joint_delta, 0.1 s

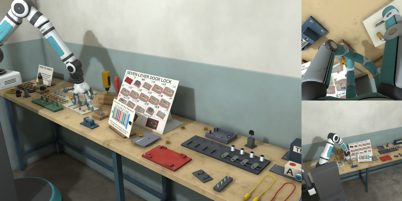R joints 59 38 113 24 24 -72, 362 -420 94, 21 -3 -98, 97 -15 21, 0, tips 0 -5 132, 89 -29 145, 5 5 132, -7 5 132, -89 -29 145. Torso joints 748. Base. Camera -876 -1740 750, 77 53 -35, 55 -83 -5

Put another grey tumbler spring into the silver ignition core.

R565513478529512364500t500511491i500500500m490489487r512490487l500500500
